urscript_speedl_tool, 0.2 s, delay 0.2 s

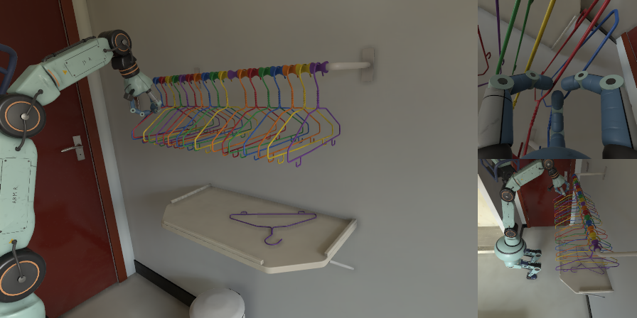R -312 98 1040, 21 89 41, -81 -7 58, 14, tips 0 -16 132, 12 7 132, -12 7 131. Base. Camera 490, -2 27 96, 100 7 0

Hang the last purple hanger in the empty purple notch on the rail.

speedl(in_tool([0.002, 0.006, -0.028, 0.00, 0.00, 0.00]), a=5)
rq_move(216)
set_thumb([0.000, 0.004, -0.005])
set_index([0.000, 0.000, 0.000])
set_middle([0.007, -0.003, 0.001])
set_base([0.000, 0.000, 0.00])
